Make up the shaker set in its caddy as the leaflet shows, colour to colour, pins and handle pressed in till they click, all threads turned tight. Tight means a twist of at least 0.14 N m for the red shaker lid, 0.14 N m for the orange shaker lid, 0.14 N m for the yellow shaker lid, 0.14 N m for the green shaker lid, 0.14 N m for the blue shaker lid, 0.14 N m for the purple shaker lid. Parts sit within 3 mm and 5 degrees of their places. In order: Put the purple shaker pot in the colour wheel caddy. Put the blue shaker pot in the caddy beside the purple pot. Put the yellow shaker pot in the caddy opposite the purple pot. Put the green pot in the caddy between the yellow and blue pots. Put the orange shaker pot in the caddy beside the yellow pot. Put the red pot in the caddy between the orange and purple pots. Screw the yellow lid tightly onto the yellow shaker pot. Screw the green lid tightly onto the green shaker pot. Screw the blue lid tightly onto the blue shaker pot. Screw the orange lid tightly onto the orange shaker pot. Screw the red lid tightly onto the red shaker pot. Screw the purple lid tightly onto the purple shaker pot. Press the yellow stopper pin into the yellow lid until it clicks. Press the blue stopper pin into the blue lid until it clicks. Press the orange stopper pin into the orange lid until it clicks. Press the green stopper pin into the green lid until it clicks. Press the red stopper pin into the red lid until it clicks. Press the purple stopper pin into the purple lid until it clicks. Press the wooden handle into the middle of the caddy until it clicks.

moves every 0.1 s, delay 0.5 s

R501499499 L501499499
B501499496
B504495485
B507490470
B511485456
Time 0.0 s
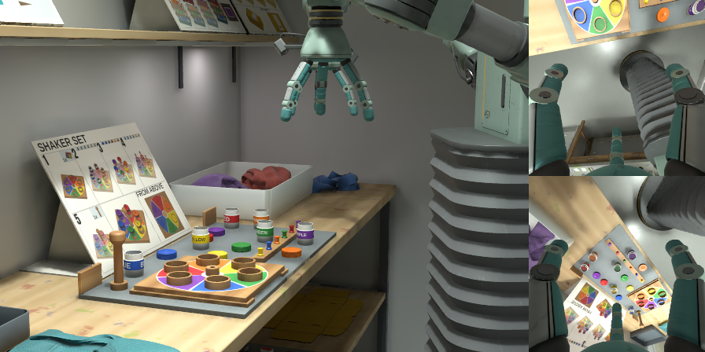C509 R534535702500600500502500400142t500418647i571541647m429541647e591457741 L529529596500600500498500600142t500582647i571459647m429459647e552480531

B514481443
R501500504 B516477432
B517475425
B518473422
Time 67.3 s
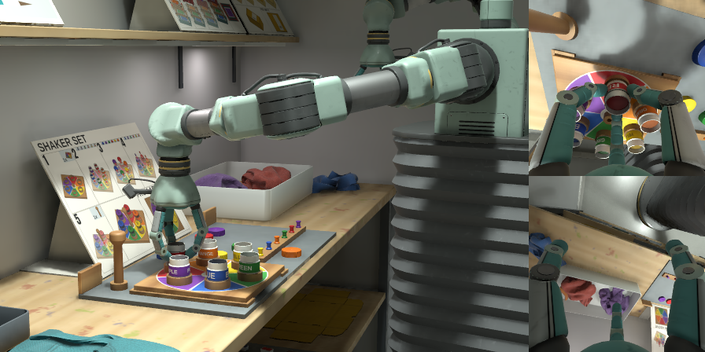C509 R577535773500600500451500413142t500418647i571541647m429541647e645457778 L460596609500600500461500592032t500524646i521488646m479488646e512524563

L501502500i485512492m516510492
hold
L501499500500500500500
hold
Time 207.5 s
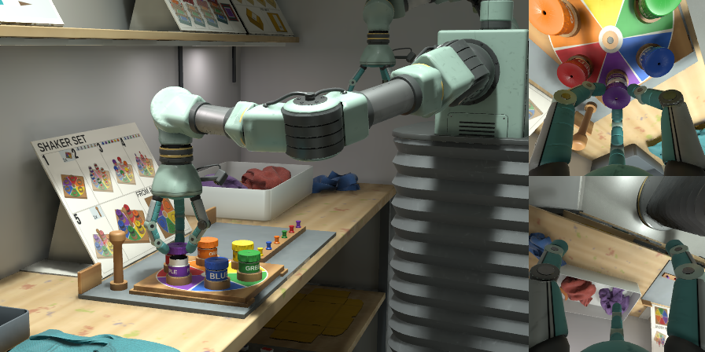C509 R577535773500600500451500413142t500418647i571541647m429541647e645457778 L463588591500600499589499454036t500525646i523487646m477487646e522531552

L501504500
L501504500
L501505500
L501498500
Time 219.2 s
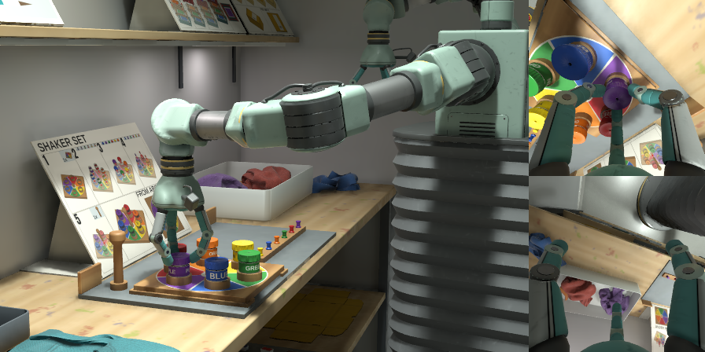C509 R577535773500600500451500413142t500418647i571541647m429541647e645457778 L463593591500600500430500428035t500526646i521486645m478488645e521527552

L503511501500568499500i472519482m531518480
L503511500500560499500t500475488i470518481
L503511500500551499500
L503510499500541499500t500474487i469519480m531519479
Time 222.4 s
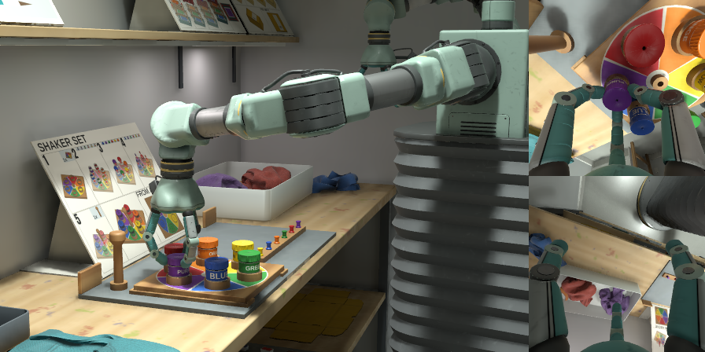C509 R577535774500600500450500413142t500418647i571541647m429541647e645457778 L463594591500600500546500589034t500525645i520485644m478488645e520523552

L499510498499530500500
L498510498499530499500
L498510499500528500500
L499510499500520500500
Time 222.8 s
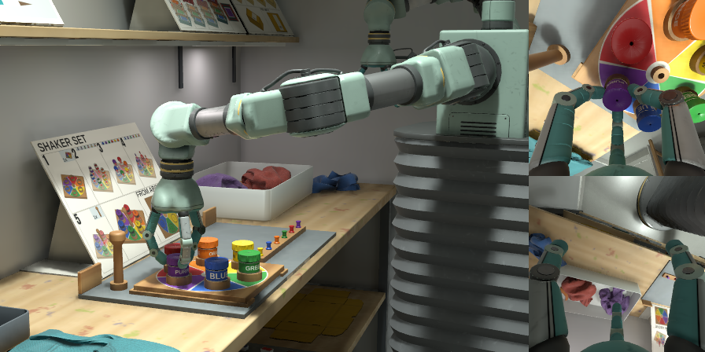C509 R577535774500600500451500413142t500418647i571541647m429541647e645457778 L463594591499600501565500576034t500525645i519484644m478489645e520522552

L499510498500511500500
hold
hold
hold
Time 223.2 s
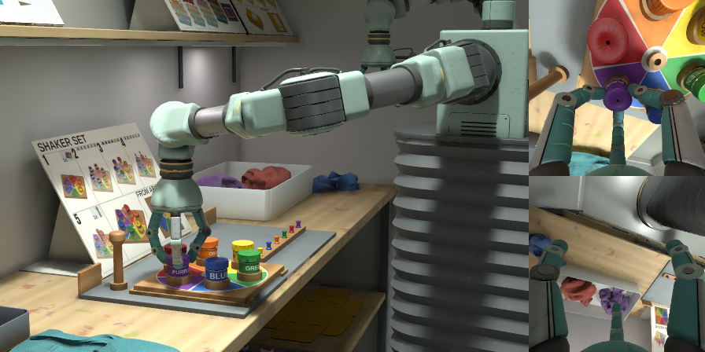C509 R577535774500600500451500413142t500418647i571541647m429541647e645457778 L462594591500600500587500550034t500526645i518484644m477490645e520522552

L501506499500498500500
L503502500500496500500
L503501500500496500500
L503502500
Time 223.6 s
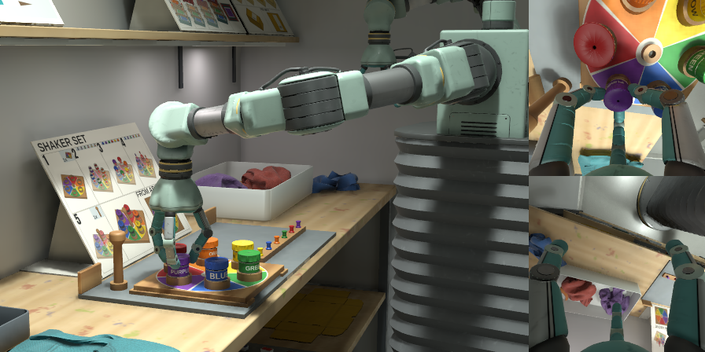C509 R577535774500600500451500413142t500418647i571541647m429541647e645457778 L462594591500600500594500535034t500526645i517484644m476491645e519522553

hold
hold
hold
L501501500t500479491i478516487m526514486
L501499500500499500500t500493498i492506497m510505497
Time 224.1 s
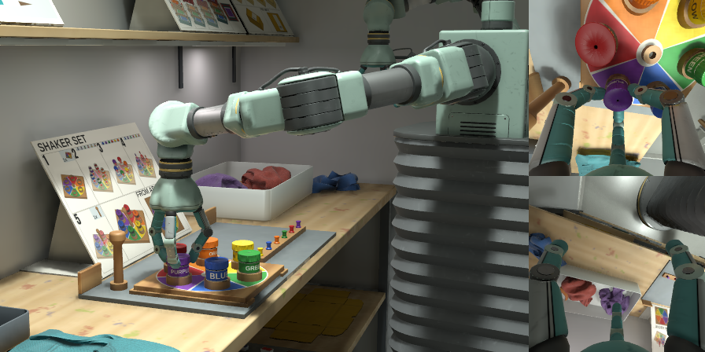C509 R577535773500600500451500413142t500418647i571541647m429541647e645457778 L462594591500600500593500538034t500526645i518484644m476490645e520521552

Lt500501500i500499500m499500500
L501499500500497500500t500502500i501499500m499499500
L501500500500497500500t500503500i502499500m498499500
L501499500500495500500i502499500
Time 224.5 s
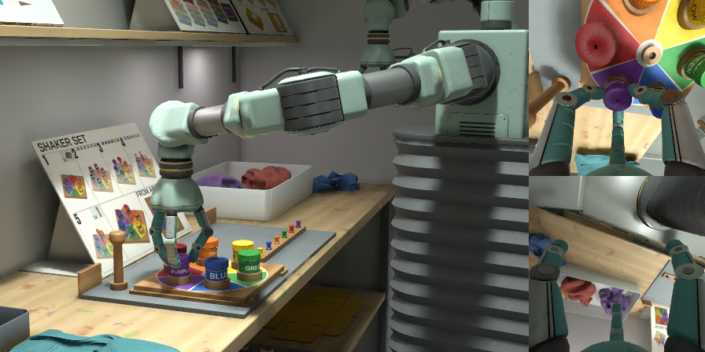C509 R577535773500600500451500413142t500418647i571541647m429541647e645457778 L463594591500600500592500538034t500526645i518485644m477489645e520521552

L502497500500487501500
L502495500500476501500
L503494499500461500500
L502494500500449500500
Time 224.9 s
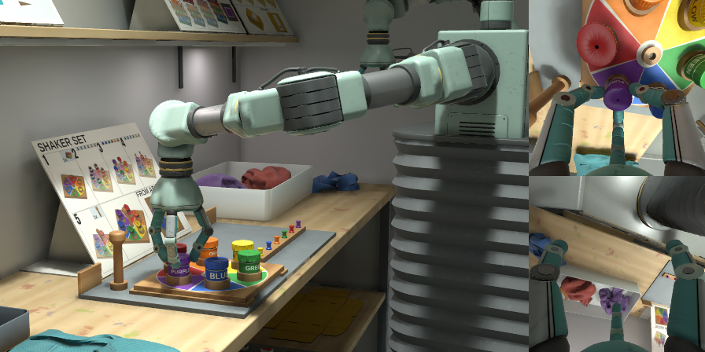C509 R577535773500600500450500413142t500418647i571541647m429541647e645457778 L463594591500600500592500540039t500529646i520483645m474488646e520521552

L502496500500441500500
L502497500500438500500t500501500i502500500m499498500
L502498500500437500500i504500501
L501498500500439500500t500502500i505501501m498497500
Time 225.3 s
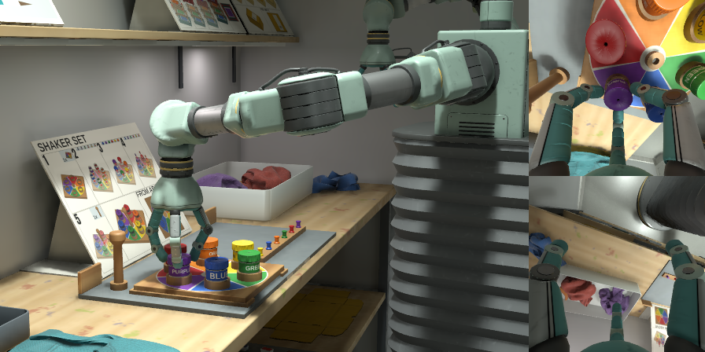C509 R577535773500600500451500413142t500418647i571541647m429541647e645457778 L463593591500600500583500556042t500530646i522483645m474488646e520521552

L501499500500447500500i504501501
L501499500500459500500i503500501m499498501
L501499500500475500500t500501501
hold
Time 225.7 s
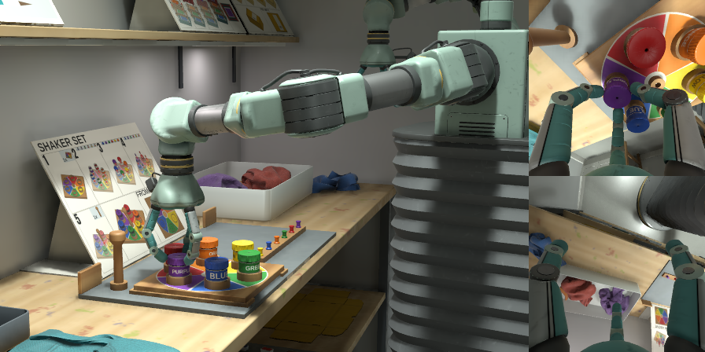C509 R577535773500600500451500413142t500418647i571541647m429541647e645457778 L463592591500600500529500596044t500531646i523483645m473487646e521522551

Li501500500
hold
hold
Lt500494500i496503500m505503500
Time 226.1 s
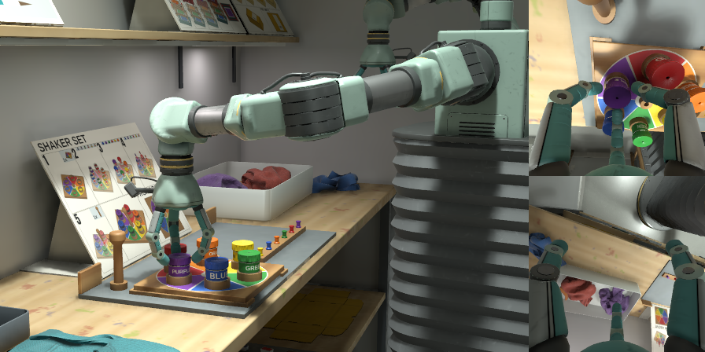C509 R577535773500600500451500413142t500418647i571541647m429541647e645457778 L463593591500600500470500595049t500532646i527483646m471484646e521523551

hold
Lt500494500i496503500m505503500
Lt500495500i496503500m505503500
Lt500499500i496503500m501500500
Lt500491496i490506496m512507495
Lt500483493i480511490m521512489
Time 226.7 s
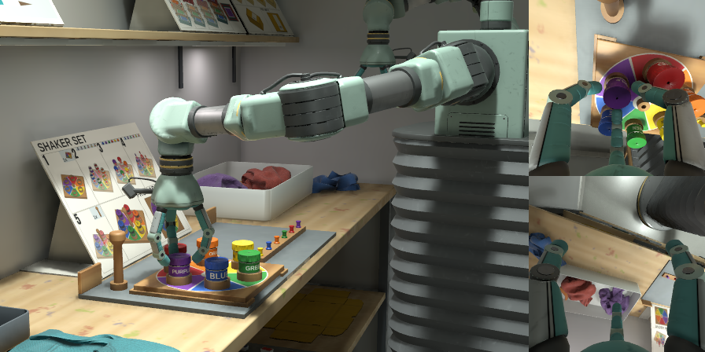C509 R577535773500600500451500413142t500418647i571541647m429541647e645457778 L463593591500600500464500593048t500532647i528484647m472484647e521524551

Lt500485493i483510491m519511490
Lt500486495i484509493m517510492
Lt500487495i485509493
hold
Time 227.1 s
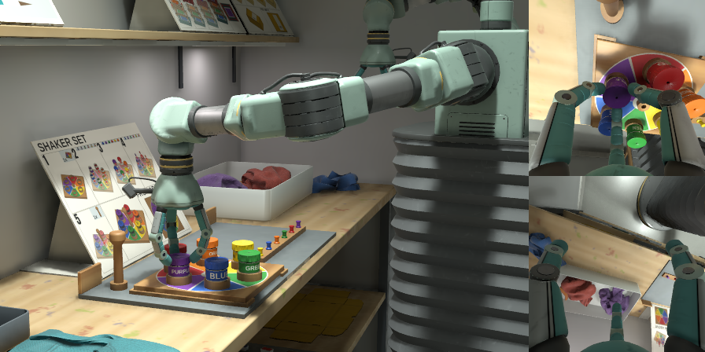C509 R577535773500600500451500413142t500418647i571541647m429541647e645457778 L463592591500600500465500594039t500527647i524487647m476486647e521524551

Lm516510493
L502501500500502500500
L503505500500506500500
L504508499500507500500
L504509499499506500500m517511492
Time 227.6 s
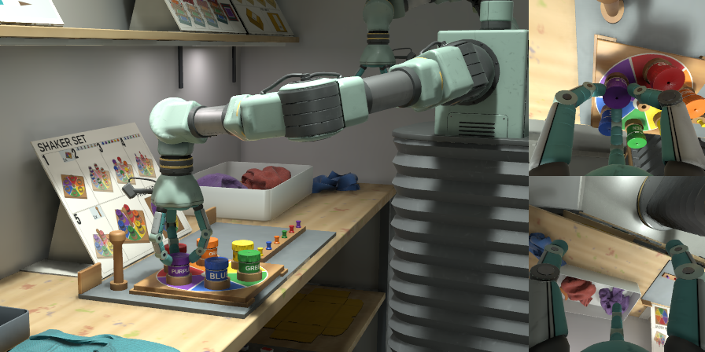C509 R577535773500600500451500413142t500418647i571541647m429541647e645457778 L463593591500600500465500594036t500526646i522487646m478487646e521524551

L503510499499504500500t500484493i483511491m519511490
L503511499499504499500t500482492i481513490m522513489
L503511499500508499500t500480491i478515488m524513487
L503510498500516499500t500478489i475516485m527515484
L503510498500520499500t500476489i473517484m529516483
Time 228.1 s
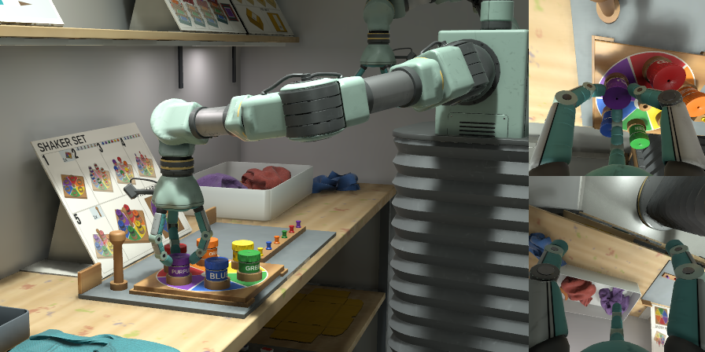C509 R577535773500600500451500413142t500418647i571541647m429541647e645457778 L463593591500600500470499595036t500526646i522486646m477487646e521524551

L503509498499519499500t500476488
L503509498499514499500t500474487i472519482m531516481
L503509498499511499500
L502509497500510499500m532517481
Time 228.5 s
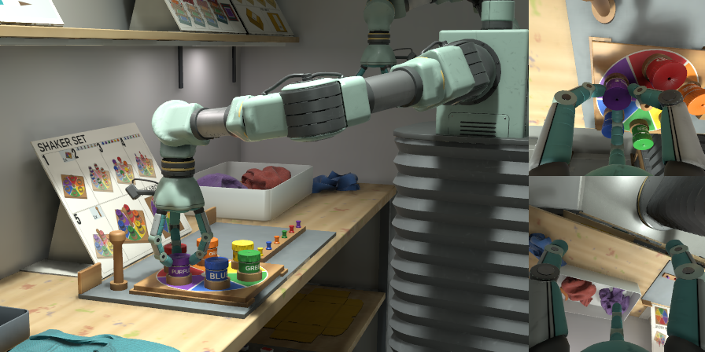C509 R577535774500600500450500413142t500418647i571541647m429541647e645457778 L463594591499600500476500597035t500525646i521486645m478488645e521524551

L502509497500511499500t500474487i471519482
L502509497500511499500
L502509497499510499500
L502509497499510499500
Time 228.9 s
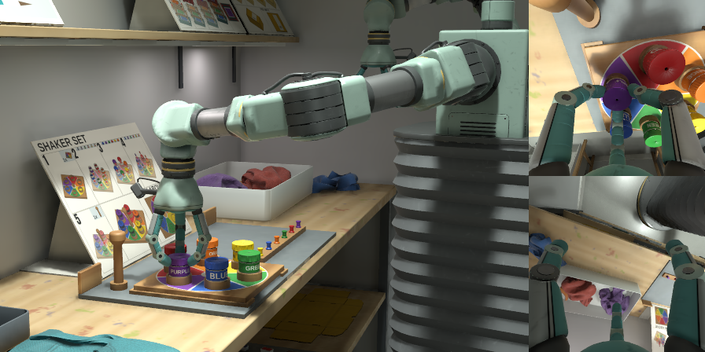C509 R577535774500600500450500413142t500418647i571541647m429541647e645457778 L463594591499600500496500600035t500525646i520485645m477489645e521524551

L502509497499510499500
L502509497499510499500
L502509497499510499500
L501509497499514499500
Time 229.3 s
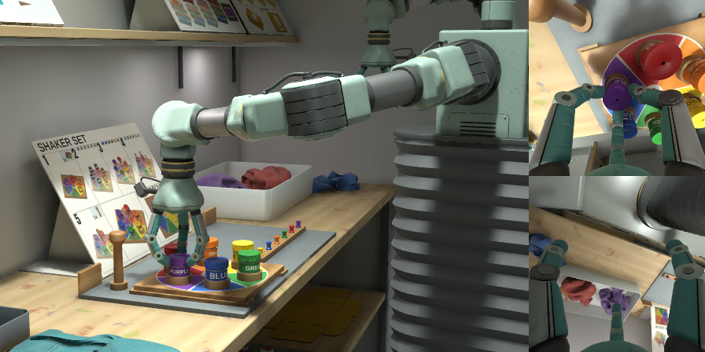C509 R577535774500600500450500413142t500418647i571541647m429541647e645457778 L463594591499600501507499600035t500525646i520485645m477489645e521523551

L501509497500520499500
L501509496500522499500
L501509496500519500500
L501509497499514500500
